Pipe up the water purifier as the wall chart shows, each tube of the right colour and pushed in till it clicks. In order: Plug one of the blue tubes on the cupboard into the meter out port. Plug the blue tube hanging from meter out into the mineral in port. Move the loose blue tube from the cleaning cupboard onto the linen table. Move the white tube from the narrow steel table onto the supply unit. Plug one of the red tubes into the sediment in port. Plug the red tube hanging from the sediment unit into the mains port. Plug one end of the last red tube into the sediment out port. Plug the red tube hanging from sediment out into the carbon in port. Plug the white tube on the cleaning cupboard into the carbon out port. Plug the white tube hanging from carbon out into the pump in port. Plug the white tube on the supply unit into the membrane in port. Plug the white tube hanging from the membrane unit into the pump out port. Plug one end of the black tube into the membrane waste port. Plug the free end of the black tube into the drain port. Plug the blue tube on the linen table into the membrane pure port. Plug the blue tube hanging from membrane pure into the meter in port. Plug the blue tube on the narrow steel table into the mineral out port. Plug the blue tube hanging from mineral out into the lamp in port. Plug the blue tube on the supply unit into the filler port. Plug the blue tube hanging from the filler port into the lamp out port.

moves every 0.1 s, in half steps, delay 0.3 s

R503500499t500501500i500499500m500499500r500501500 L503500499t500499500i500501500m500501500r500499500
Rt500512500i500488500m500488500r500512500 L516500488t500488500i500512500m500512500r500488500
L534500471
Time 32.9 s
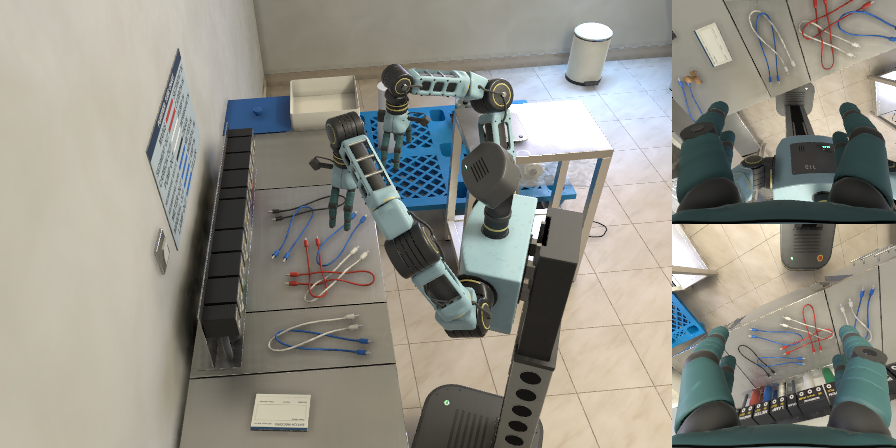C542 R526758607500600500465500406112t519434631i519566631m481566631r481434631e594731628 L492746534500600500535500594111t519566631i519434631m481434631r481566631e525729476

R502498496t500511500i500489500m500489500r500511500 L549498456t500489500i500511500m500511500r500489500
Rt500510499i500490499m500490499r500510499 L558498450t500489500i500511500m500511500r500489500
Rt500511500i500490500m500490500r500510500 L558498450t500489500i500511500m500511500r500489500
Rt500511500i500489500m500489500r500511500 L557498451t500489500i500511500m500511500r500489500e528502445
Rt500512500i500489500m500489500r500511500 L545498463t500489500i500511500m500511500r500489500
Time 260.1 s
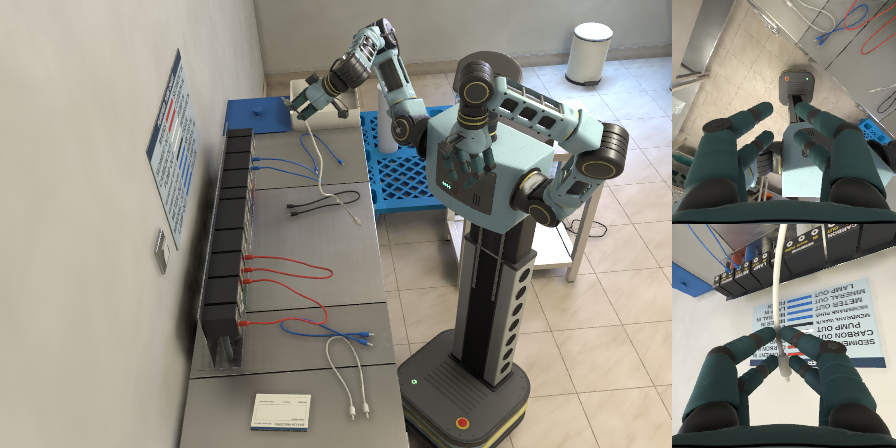C542 R459725613429564529463500407003t518484630i519503630m481512630r481487630e517703669 L556710513500600500435500576021t519519631i519481631m481481631r481519632e622693506

hold
hold
R503528504497492496500
R503562504495482488500
R502598505491474475500
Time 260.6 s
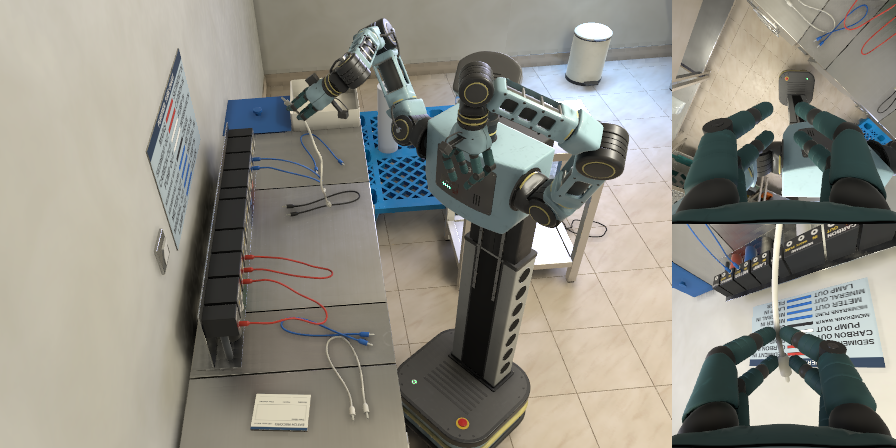C542 R459725612429564529463500407003t518484630i519503630m481512630r481487630e517703669 L556710513500600500435500576021t519519631i519481631m481481631r481519632e622693506

R501622507488470464500
R498636508488468455500e441620549
R500640504490468451500e450618536
R507640499494474449500e472586526
R515640497496482450500
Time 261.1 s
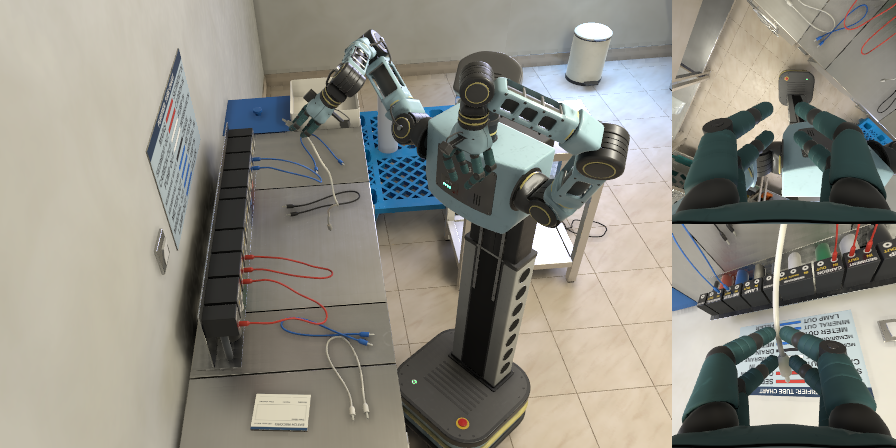C542 R459743613437576513478499402002t518484630i519503630m481512630r481487630e511716677 L556710513500600500435500576021t519519631i519481631m481481631r481519632e622693506

R520638497497492448500
R522638498497502448500
R522640498499508449500
R517640498498510453500
R512640495499508465500
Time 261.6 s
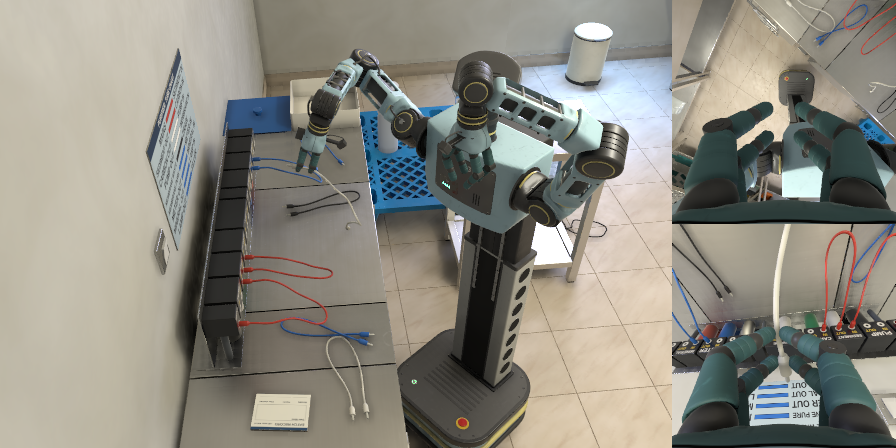C542 R461776613470595501493498400002t518484630i519503630m481512630r481487630e505733683 L556710513500600500435500576021t519519631i519481631m481481631r481519632e622693506

R503634486499504481500
R476616464
R445596442
R417576427
R402564421
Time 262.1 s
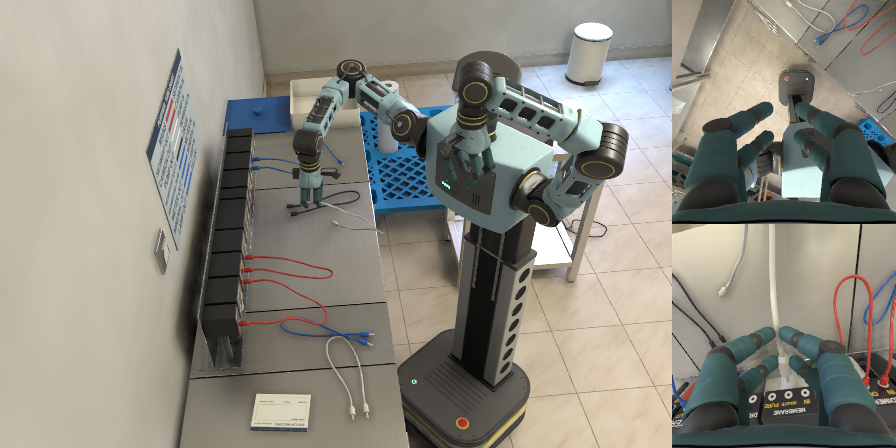C542 R463808611498600500487500401002t518484630i519502630m481512630r481487630e497740680 L556710513500600500435500576021t519519631i519481631m481481631r481519632e622692506

R390548421
R388536429
R398526448
R414520469
R445510488
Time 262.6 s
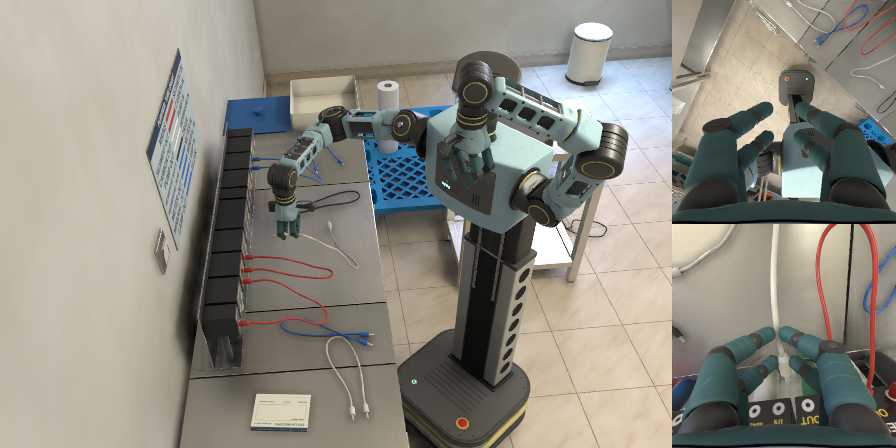C542 R442825595500600500487500401002t518484630i519502630m481512630r481487630e483770664 L556710513500600500435500576021t519519631i519481631m481481631r481519632e622692506

hold
hold
hold
hold
hold
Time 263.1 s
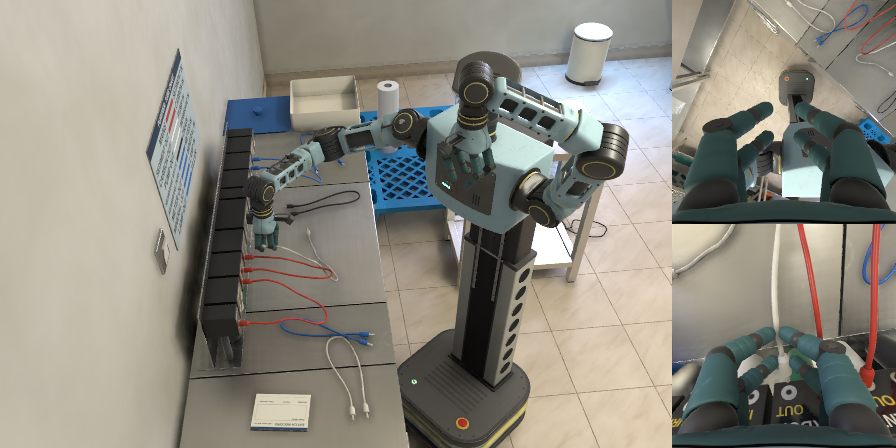C542 R428829590499600500487500401002t518484630i519502630m481512630r481487630e478778648 L556710513500600500435500576021t519519631i519481631m481481631r481519632e623692506

hold
R500496500
hold
hold
hold
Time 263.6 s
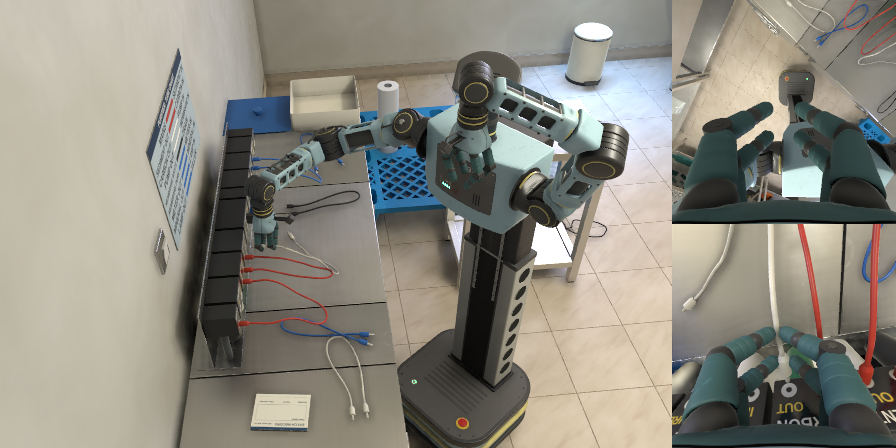C542 R427829590498600500487500401002t518484630i519502630m481512630r481487630e479777649 L556710513500600500435500576021t519519631i519481631m481481631r481519632e622692506

hold
hold
R496498500500502496500
R488498500499502493500
R486498501500502491500
R486498501500502491500
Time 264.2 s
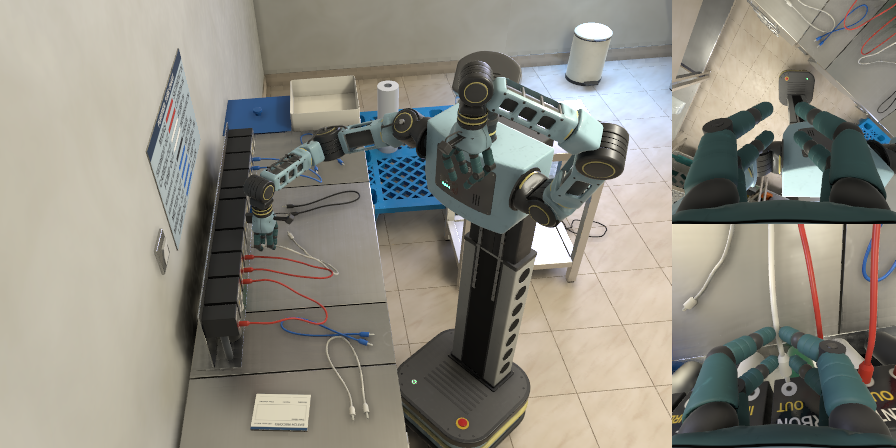C542 R427828590498600500487500401002t518484630i519502630m481512630r481487630e478777649 L556710513500600500435500576021t519519631i519481631m481481631r481519632e623692506

R487498499
R489498499
R489498499
R488498500
R488498500
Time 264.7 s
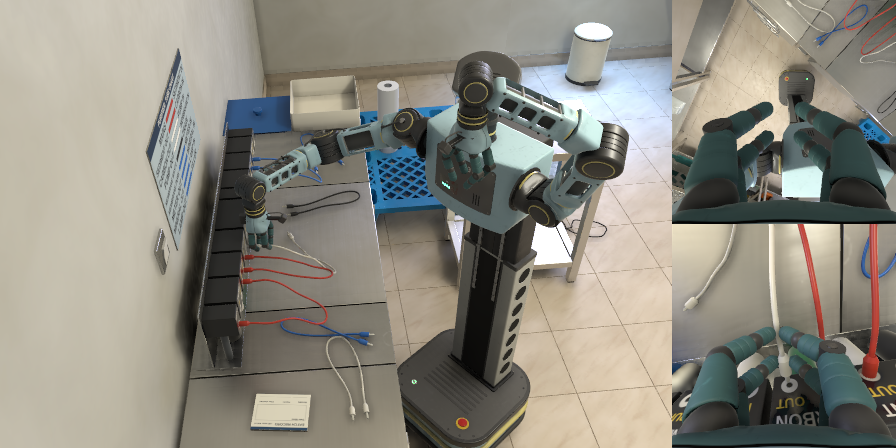C542 R424828591504600500486500401002t518484630i519502630m481512630r481487630e477778644 L556710513500600500435500576021t519519631i519481631m481481631r481519632e623692506

R488500500
hold
hold
hold
R500502504
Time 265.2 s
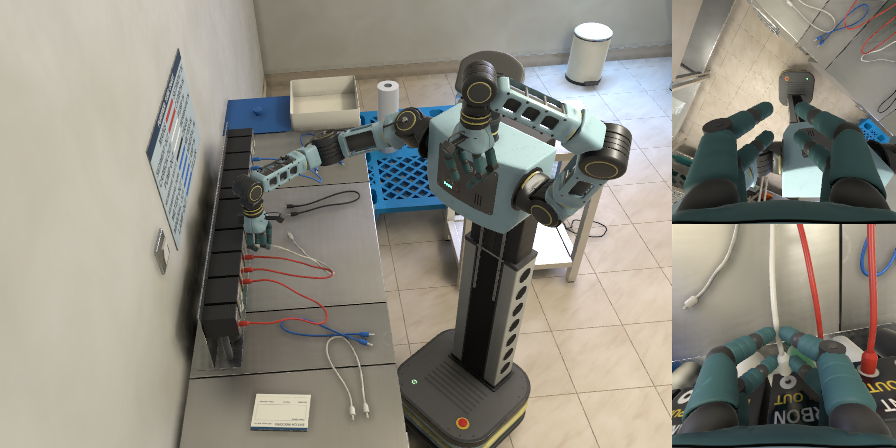C542 R423828590504600500486501401002t518484630i519502630m481512630r481487630e476777641 L557710513500600500435500576021t519519631i519481631m481481631r481519632e622692506

R508504507
R518504508
R526502507
R524498506
R516496504500498500500
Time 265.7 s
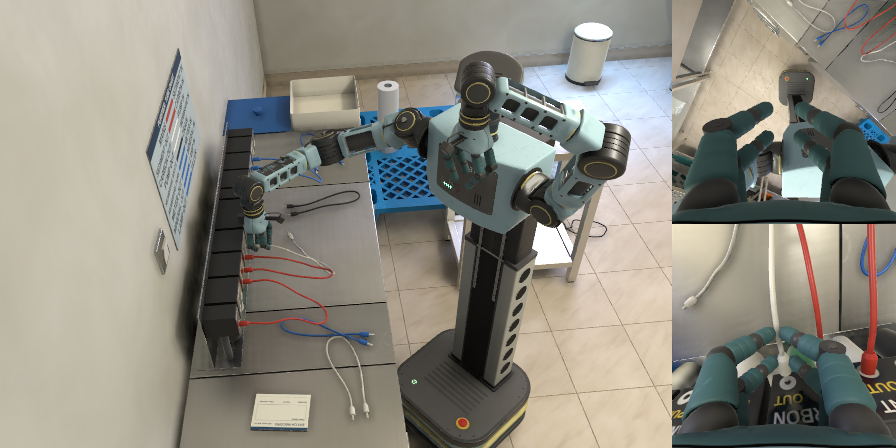C542 R423828590504600500486501401002t518484630i519502630m481512630r481487630e477778642 L557710512500600500435500576021t519519631i519481631m481481631r481519632e622692506

R509496500
hold
hold
hold
hold
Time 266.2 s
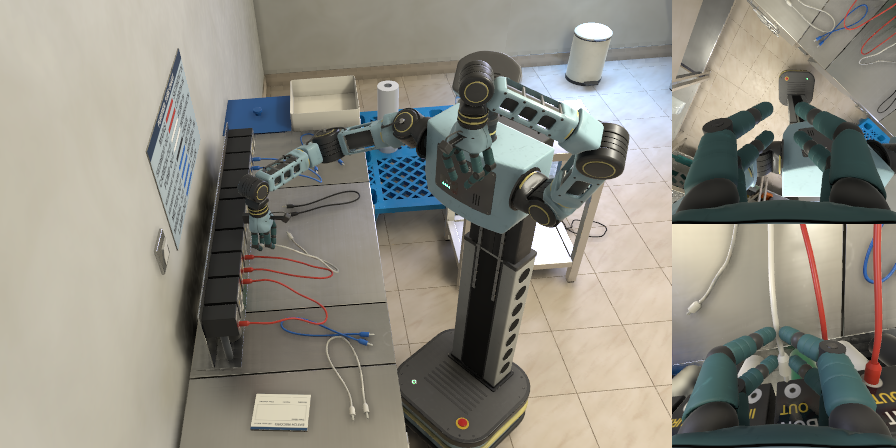C542 R426829591504600500486500401002t518484630i519502630m481512630r481487630e478778646 L556710513500600500435500576021t519519631i519481631m481481631r481519632e623692506

R504498502
hold
hold
R503500499
hold
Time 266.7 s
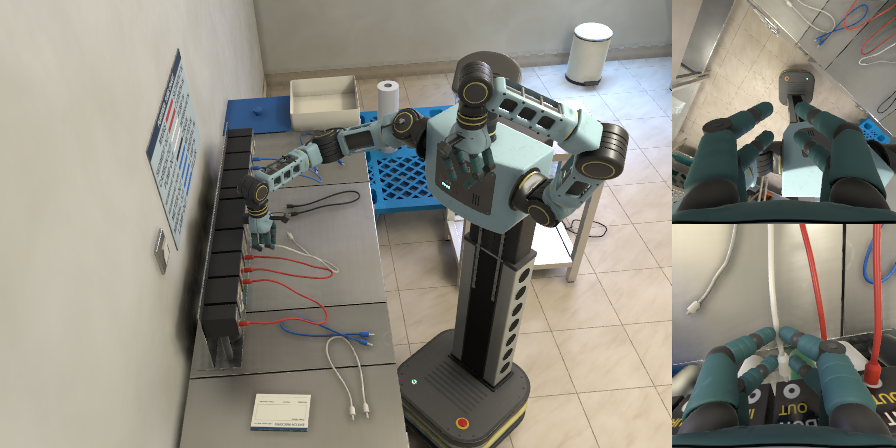C542 R426829591504600500487501401002t518484630i519502630m481512630r481487630e478778646 L556710513500600500435500576021t519519631i519481631m481481631r481519632e623692506

hold
hold
hold
hold
R494490499499500497500
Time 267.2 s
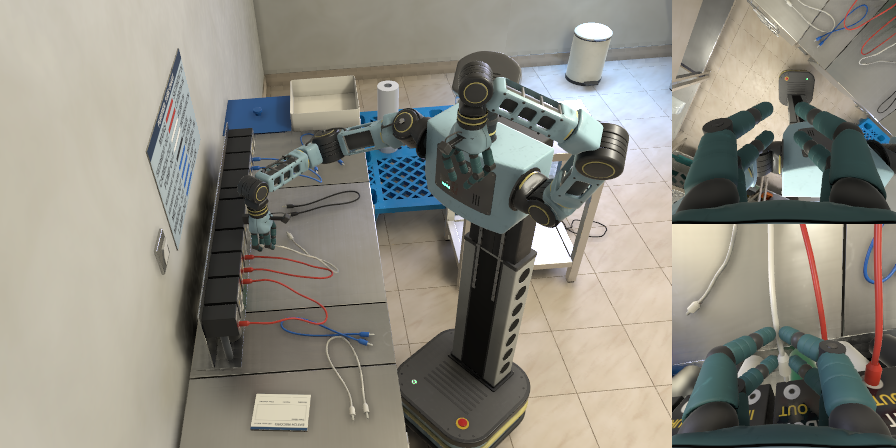C542 R426829591504600500487501401002t518484630i519502630m481512630r481487630e478778646 L556710513500600500435500576021t519519631i519481631m481481631r481519632e623692506

R486484497498498495500
R484486496
R486492497
R488496498
R489498499
R493498501
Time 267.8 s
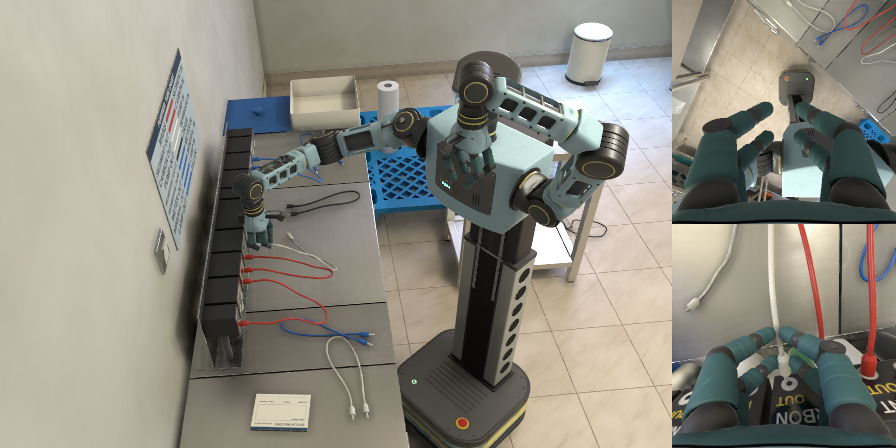C542 R424828591507600499487500401002t518484630i519502630m481512630r481487630e477777643 L556710513500600500435500576021t519519631i519481631m481481631r481519632e623692506

hold
hold
hold
hold
R486502504501492503500t501513495i500480488m500480490r500522490
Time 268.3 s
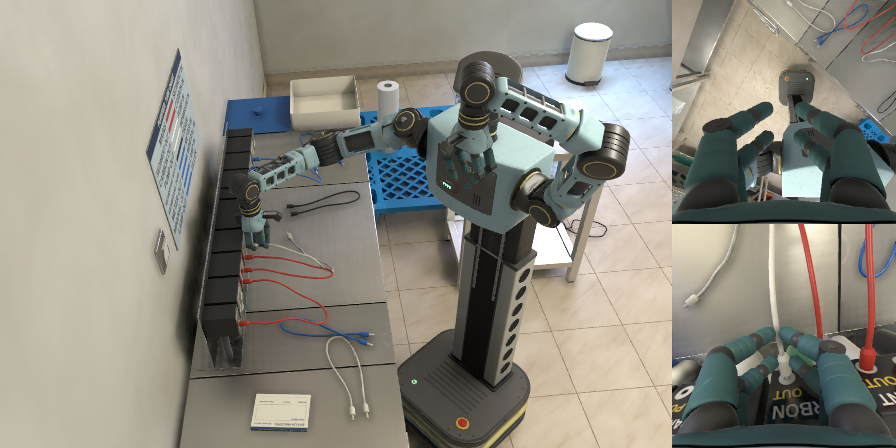C542 R422827590506600499488500401002t518484630i519502630m481512630r481487630e476777641 L557710513500600500435500576021t519519631i519481631m481481631r481519632e623692506

R475502504502486505500t501521490i500470478m500469481r500532481
R470502501500488504500t500522489i500469476m500468480r500533479
R472500501m500468479r500534478
R477500501499498502500i500469475m500468479
R481500501
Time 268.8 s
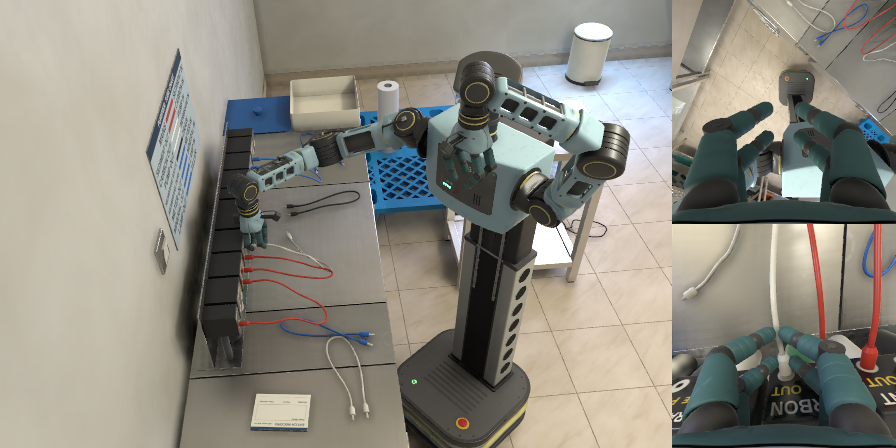C542 R420828591505600500493501400001t518484630i519502630m481512630r481487630e476777640 L557710513500600500435500576021t519519631i519481631m481481631r481519632e622692506

R487500502
R495500502
R496500503i500469476
hold
hold
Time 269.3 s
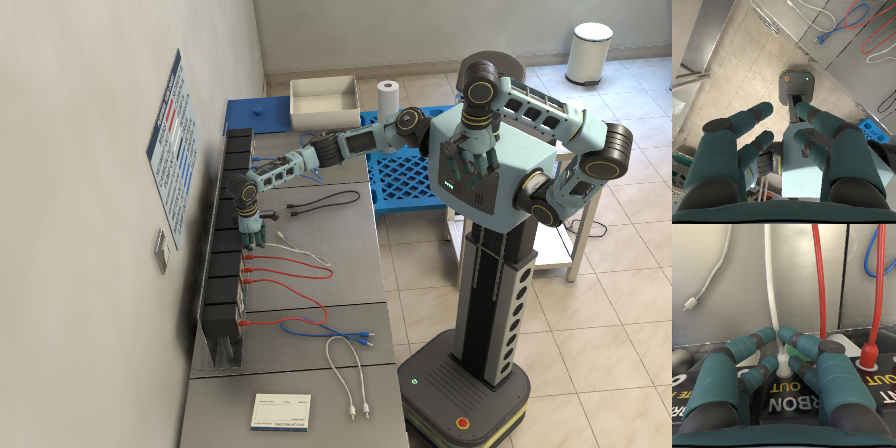C542 R419828591505600500495500400001t518484630i519502630m481511630r481487630e475776637 L558710512500600500435500576021t519519631i519481631m481481631r481519632e622693506

hold
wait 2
Ri500471478m500470481r500532480
Rt500513494i500485489m500481490r500520489
Rt500501500i500507499m500500499r500502498
Rt500495501i500519501m500509501r500492501
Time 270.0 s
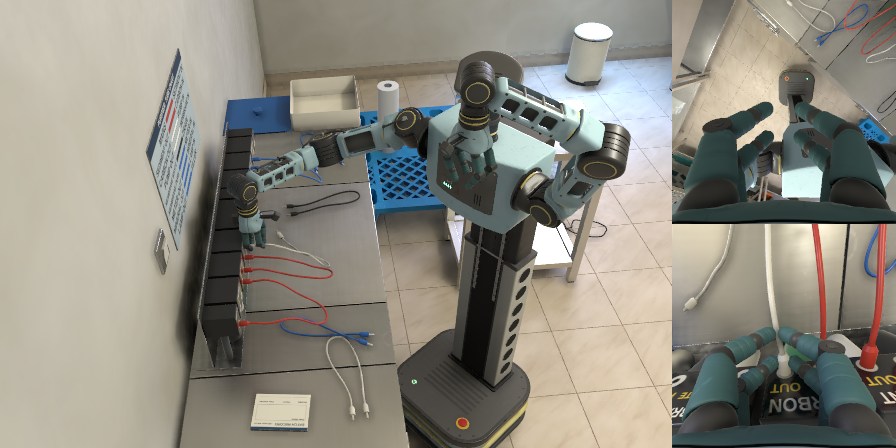C542 R419828591504600500494500400001t518484630i519501630m481511630r481487630e476777639 L557710512500600500435500576021t519519631i519481631m481481631r481519632e622692506

Rt501493502i500520501m500510501r500491501
Rm500510501r500491501
Rt500498501i500507501m500508501r500496501
Ri500501501m500507501r500499500
hold
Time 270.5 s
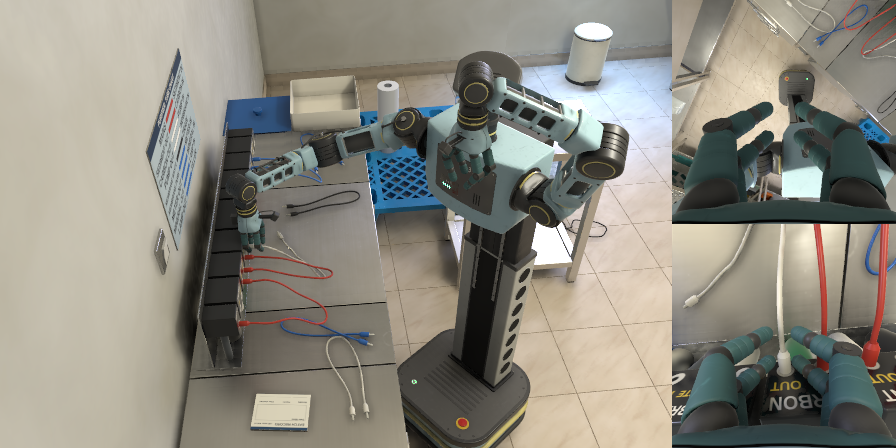C542 R418828591504600500495500400022t519480631i519518630m481518630r481481631e476777639 L556710513500600500435500576021t519519631i519481631m481481631r481519632e622692506

Ri500499500
hold
Rm500502500
R504488500m500501500
R514460499e496484511
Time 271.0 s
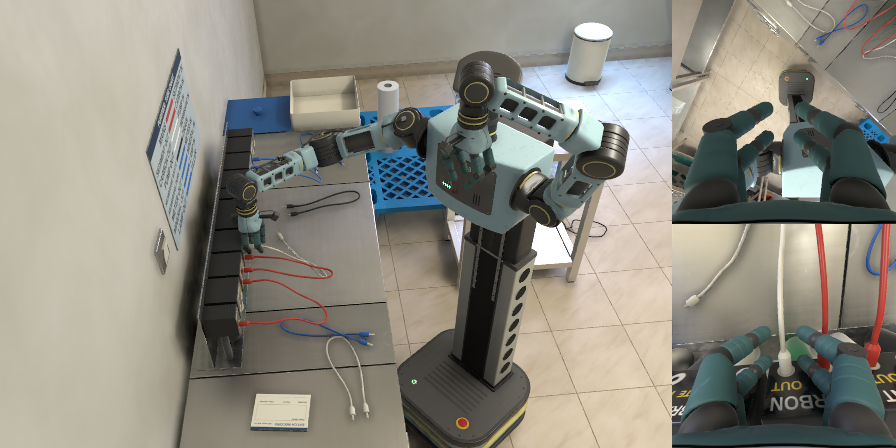C542 R418828591504600500495500400026t518479632i519521631m481523631r481479631e476777639 L556710513500600500435500576021t519519631i519481631m481481631r481519632e622692506

R529438514499508497500m500499500
R547434544499528490500
R553450582498548483500m500497500
R544478618495562479500
R532502641492566477500
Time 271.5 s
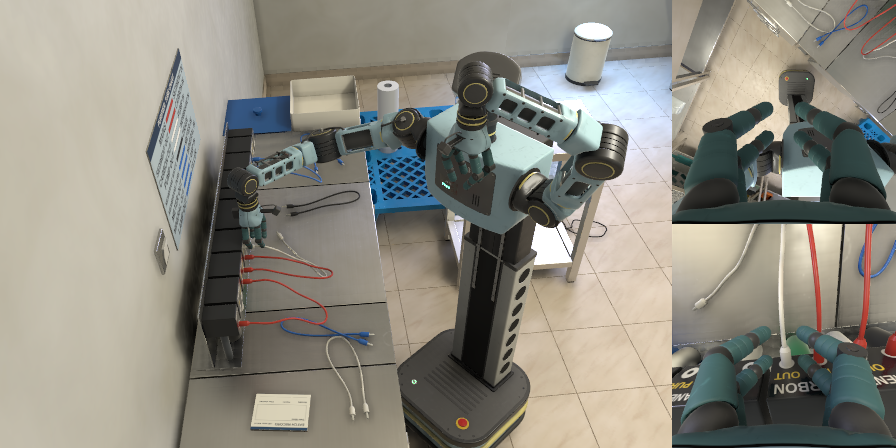C542 R421821592504600499492500400025t518479632i519521631m481524631r481479631e475775642 L556710512500600500435500576021t519519631i519481631m481481631r481519632e622693506

R524514651489566478500
R522520650489566478500
R521532640490562481500
R518554617490552485500
R512590573495534493500
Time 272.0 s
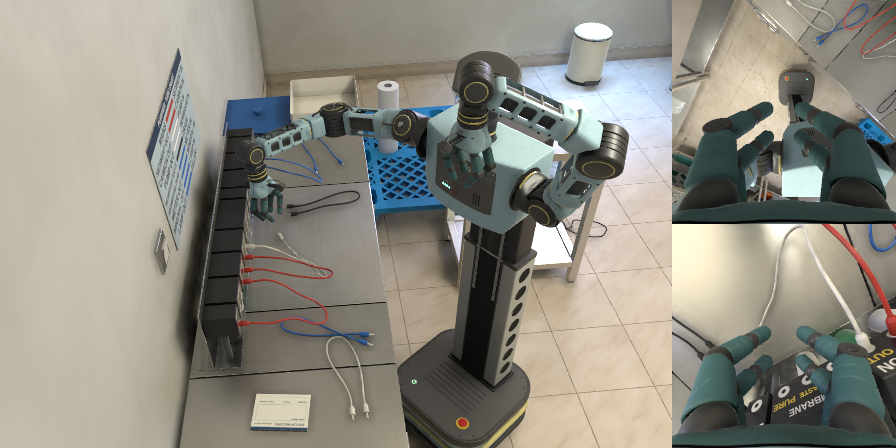C542 R429819619516598488448499415025t518479632i519521631m481521631r481479631e483767665 L556710513500600500435500576021t519519631i519481631m481481631r481519632e622693506

R507614533
R502616508500504500500
R502592501
R503552499
hold
